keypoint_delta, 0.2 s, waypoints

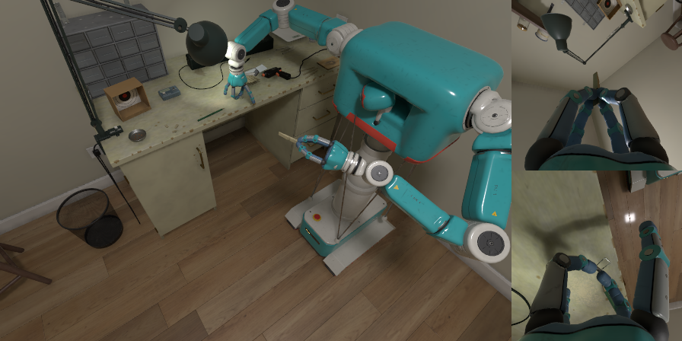R -74 750 1065, 3 100 -2, -48 0 -88, 6, tips 0 -10 111, 77 0 122, 0 9 111, -75 0 122. L 129 532 541, -90 -11 42, -10 99 3, 4, tips 0 8 123, 5 0 122, 0 -9 123, -5 0 123. Camera 1540, 0 77 64, 100 -1 0

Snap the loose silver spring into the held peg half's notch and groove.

R501493489515498476528496483t500505497i500500500m500493496r500500500 L492499492500494498500503499t499477484i470495473m497537466r535496466
